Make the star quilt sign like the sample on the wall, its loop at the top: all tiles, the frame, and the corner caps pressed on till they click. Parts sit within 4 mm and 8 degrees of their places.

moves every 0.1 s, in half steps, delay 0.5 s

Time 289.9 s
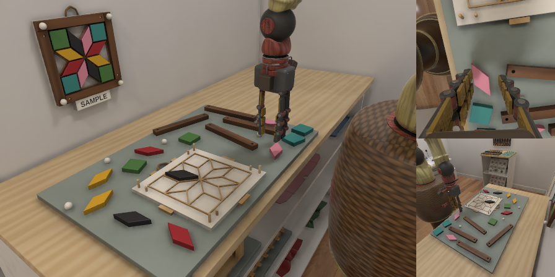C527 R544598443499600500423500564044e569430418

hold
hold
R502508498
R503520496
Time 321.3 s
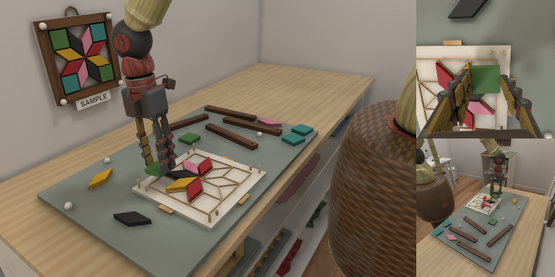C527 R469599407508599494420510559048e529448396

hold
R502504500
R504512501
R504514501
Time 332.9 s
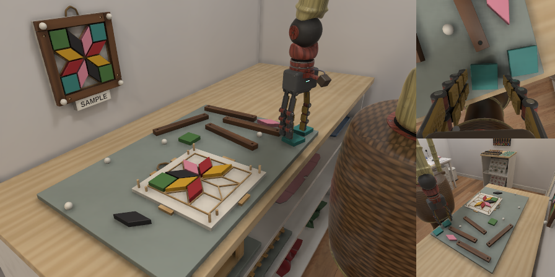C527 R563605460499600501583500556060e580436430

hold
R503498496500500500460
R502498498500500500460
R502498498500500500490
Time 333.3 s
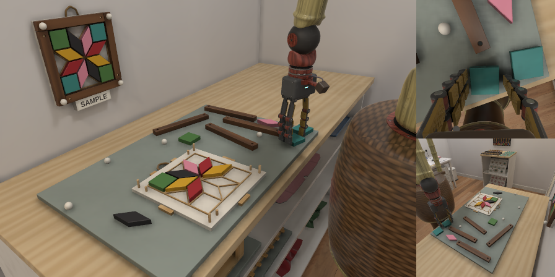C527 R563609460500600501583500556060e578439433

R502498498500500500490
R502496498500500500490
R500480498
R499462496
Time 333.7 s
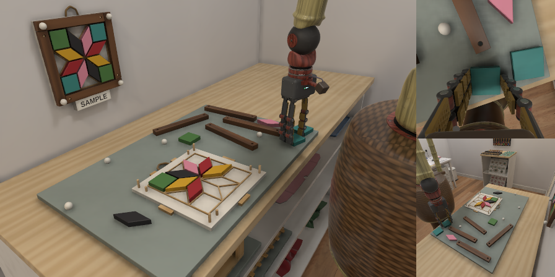C527 R563609460500600501583500556049e578439433

R487444482
R469438465500496500500
R446452441500492500500
R429476421498492500500
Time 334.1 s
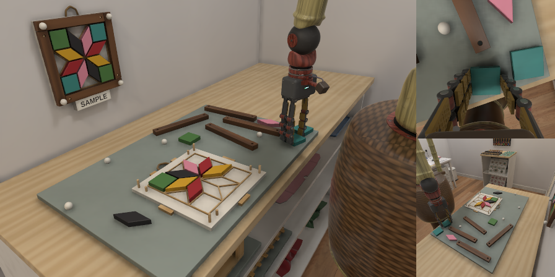C527 R563606460500600501583500556048e578438432

R420492413498490502500
R420498411498488502500
R422498412498486502500
R422496412498486502500
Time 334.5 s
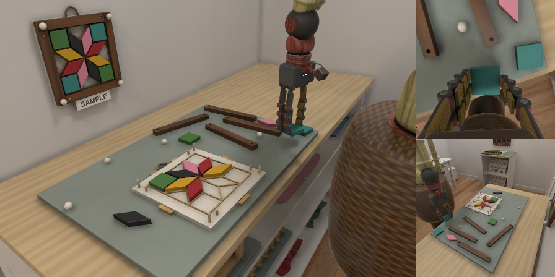C527 R557596452500600501581499558048e578430420

R422498412498486502500
R422498412495486503500
R422498412495488503500
R422498412498488502500
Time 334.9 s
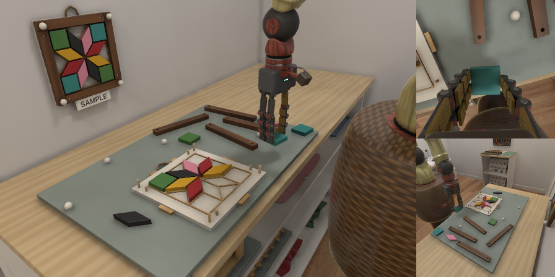C527 R539596434501600502576498565048e569429409

R424498412498488502500
R424498412498488502500
R425498416498488502500
R430502423498490502500
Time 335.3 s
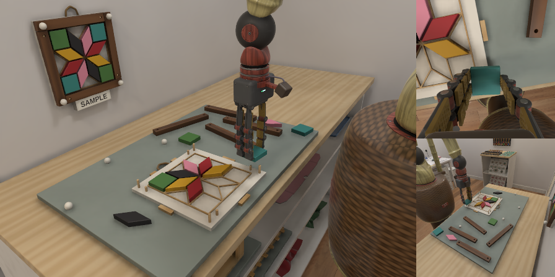C527 R522595415500600501569499572048e560430398

R448516442
R467530461498496502500
R485530482
R497520495
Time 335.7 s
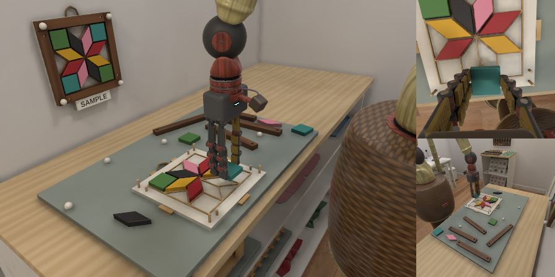C527 R505596396501600502563498578048e551433387

R502508500
hold
hold
R498504500
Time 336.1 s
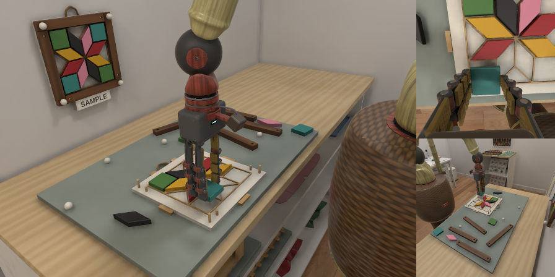C527 R496602387500600501560499580048e544438383

R496510501
R498512502
R502508502500500502500
R504506501
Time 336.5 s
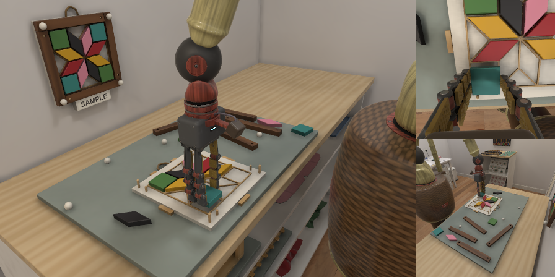C527 R496602387500600501560500580048e543439383

R504506501
hold
hold
R502502500
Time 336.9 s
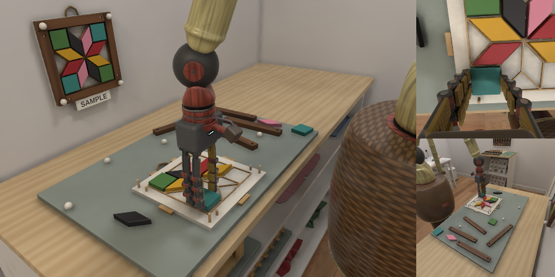C527 R495605387500600501560500580048e540441383

hold
R502496500
hold
hold
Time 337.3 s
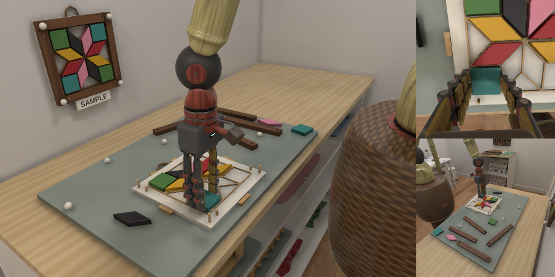C527 R495606387499600501560500580048e540442383

hold
R502496500500500500510
R502496500500500500507
hold
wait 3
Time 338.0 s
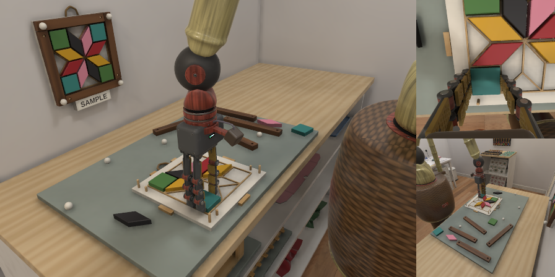C527 R495606387500600500560500580048e540442383

hold
R504486501
R502470500500500500488
R486454496
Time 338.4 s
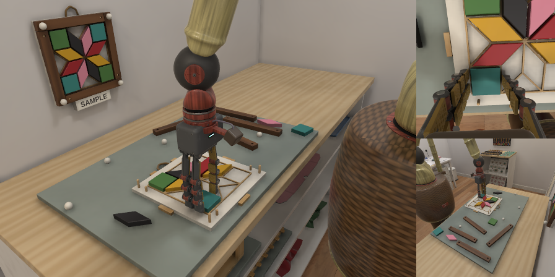C527 R495606387500600500560500580055e540442383

R469444489
R442456483
R416476478
R405492476498498500500
R403496476
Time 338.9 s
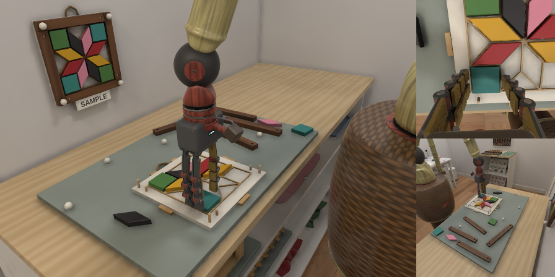C527 R495602387500600501560500580055e543438383

R410502477
R419510476
R440524483
R463534491
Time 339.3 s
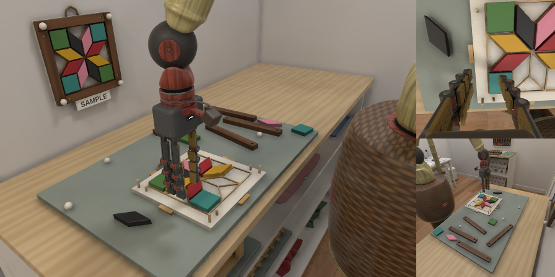C527 R480595383500600501560499580043e538440380

R486532496
R500522500
R504508501
hold
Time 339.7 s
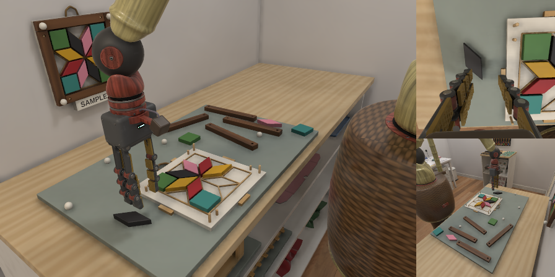C527 R460598378500600500559500581043e528449378

hold
R502510500
R500522500
R502522500
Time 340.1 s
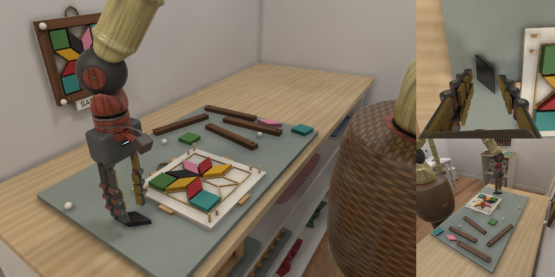C527 R457604378500600500559500581043e524453378

R500514500
R502506500
hold
hold
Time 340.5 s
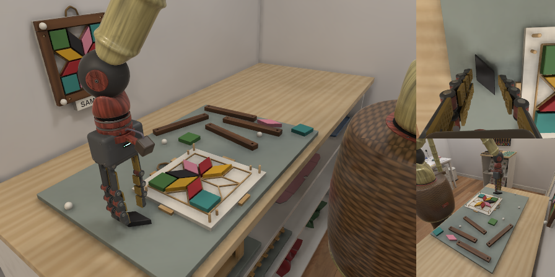C527 R457606377500600500559500581043e523455378

R504496501502500500460
R504496501502500500460
R502496500500500500460
hold
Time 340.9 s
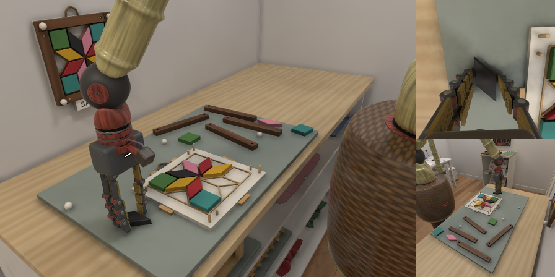C527 R456610377500600500559500581043e522457378

R502496500500500500462
hold
hold
hold
